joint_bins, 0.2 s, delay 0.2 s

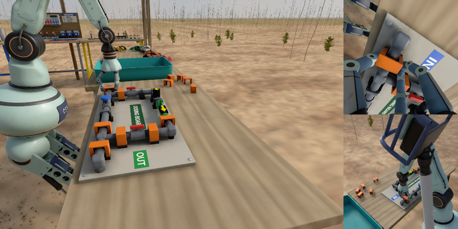R joints -2 12 137 -2 21 4, 302 13 874, 1 -1 -100, 100 0 1, 29, tips 0 -57 146, 4 3 147, -5 3 147. Torso joints 251. Base. Camera 373 -1011 1197, 20 88 -43, 98 -22 -1

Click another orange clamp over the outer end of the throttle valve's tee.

128 124 128 129 131 127 86 128 128 128 128 128 128 128 128 128 128 128 128 128
